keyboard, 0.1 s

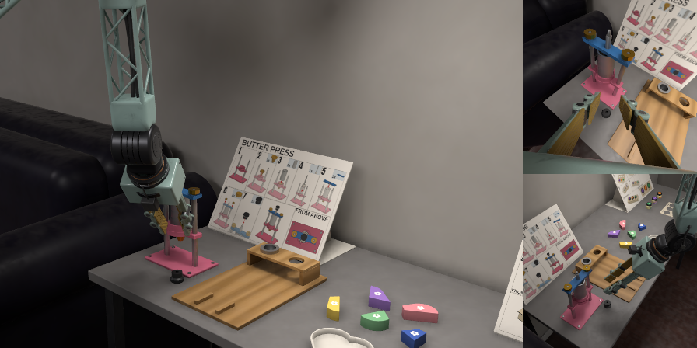R -208 600 1523, 13 77 63, 98 -1 -18, 50. Camera 1539, 0 29 96, 100 -1 0

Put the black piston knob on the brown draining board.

> f14 i3 l1
